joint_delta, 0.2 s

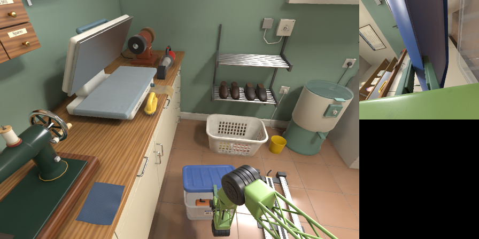R joints -2 94 87 28 -101 -90, 996 -78 393, 88 -43 17, 15 -8 -99, 21. Torso joints 530. Base. Camera 467 447 1473, 71 -37 -61, -46 -89 0

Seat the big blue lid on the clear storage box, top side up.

R501508488499500499479 B500500500
